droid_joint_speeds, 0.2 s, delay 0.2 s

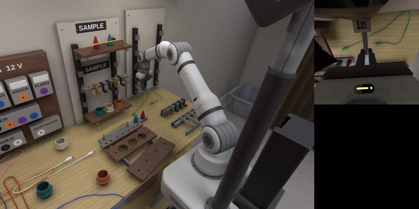R joints 14 52 65 0 62 -19, 726 -163 142, 0 0 -100, 9 -100 0, 11. Torso joints 537. Base. Camera -169 586 793, 59 -59 -55, -67 -74 8

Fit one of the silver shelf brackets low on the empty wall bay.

[0.00, 0.05, 0.02, 0.00, -0.08, 0.00, 1.00, 0.000, 0.000, 0.000, 0.00]
